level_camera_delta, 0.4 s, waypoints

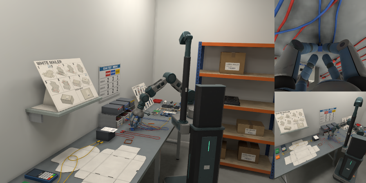R -12 691 1927, -33 94 -6, -53 -24 -81, 22, tips 0 -21 157, 21 0 157, 0 21 157, -21 0 157. Base. Camera 731, 1 20 98, 100 -3 0

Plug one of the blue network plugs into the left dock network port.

R500520500499499500499i500500500m500500500r500500500 B500500500
